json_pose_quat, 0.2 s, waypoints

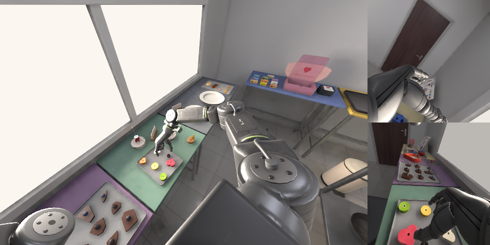R 471 -242 106, -38 13 -92, 33 94 0, 42, tips 13 2 104, 13 76 105, 5 36 63, -8 33 56, -18 32 51. L 360 505 537, 68 70 -22, 72 -69 5, 81, tips 13 10 103, 18 -89 104, 3 -90 105, -11 -90 102, -24 -88 86. Base. Head -42 43. Camera 115 -57 691, 54 -49 -68, -68 -74 0
{"right": {"position": [0.471, -0.242, 0.106], "rotation": [0.202, -0.162, -0.965, -0.034], "gripper": 0.042, "thumb": [0.013, 0.002, 0.104], "index": [0.013, 0.076, 0.105], "middle": [0.005, 0.036, 0.063], "ring": [-0.008, 0.033, 0.056], "little": [-0.018, 0.032, 0.051]}, "left": {"position": [0.360, 0.505, 0.537], "rotation": [0.228, -0.710, -0.323, -0.583], "gripper": 0.081, "thumb": [0.013, 0.010, 0.103], "index": [0.018, -0.089, 0.104], "middle": [0.003, -0.090, 0.105], "ring": [-0.011, -0.090, 0.102], "little": [-0.024, -0.088, 0.086]}, "base": [0.000, 0.000, 0.000], "head": [-0.741, 0.750]}

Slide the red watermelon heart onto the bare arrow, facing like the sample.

{"right": {"position": [0.462, -0.267, 0.070], "rotation": [0.176, -0.164, -0.970, -0.028], "gripper": 0.033, "thumb": [0.013, 0.004, 0.104], "index": [0.013, 0.073, 0.105], "middle": [0.005, 0.036, 0.062], "ring": [-0.008, 0.034, 0.056], "little": [-0.017, 0.032, 0.051]}, "left": {"rotation": [0.227, -0.709, -0.323, -0.584]}}
